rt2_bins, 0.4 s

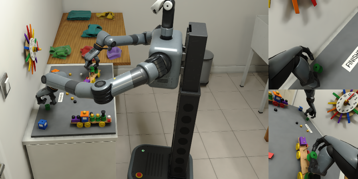R 520 -158 103, 0 0 -100, 76 65 0, 11, tips 17 27 107, 26 65 109, 6 45 64, -13 42 56. L 693 203 53, 0 0 -100, -100 0 0, 25, tips 17 -18 108, 26 -74 109, 6 -44 75, -13 -40 67. Base. Camera 28 1480 1073, 10 -83 -55, -99 -14 3

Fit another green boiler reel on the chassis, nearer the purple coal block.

0 129 130 122 130 121 128 255 128 128 128 128 128 128 128 128 128 128 128 128 128 128 128 128 128 128 188 128 128 128 128 128 128 128 128 128 128 128 128 128 128 128
